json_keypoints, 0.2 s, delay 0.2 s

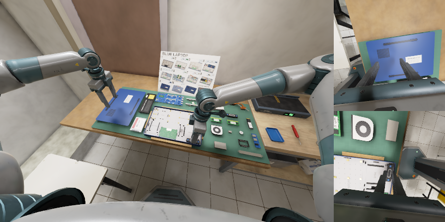R 417 -115 49, -12 1 -99, -98 14 12, 20. L 602 384 120, 0 0 -100, 99 -14 0, 76. Base. Camera 134 7 597, 65 5 -76, 8 -100 0
{"right": {"points": [431.8, -117.0, 168.1, 437.2, -118.2, 46.5, 397.6, -112.5, 51.4]}, "left": {"points": [601.4, 383.7, 239.8, 649.3, 377.5, 119.8, 554.0, 390.9, 119.7]}, "base": [0.0, 0.0, 0.000]}

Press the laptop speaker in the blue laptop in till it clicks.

{"right": {"points": [414.8, -115.2, 157.7, 425.1, -116.4, 37.7, 405.2, -113.6, 37.6]}, "left": {"points": [601.2, 383.9, 239.8, 649.1, 377.7, 119.9, 553.9, 391.1, 119.7]}}
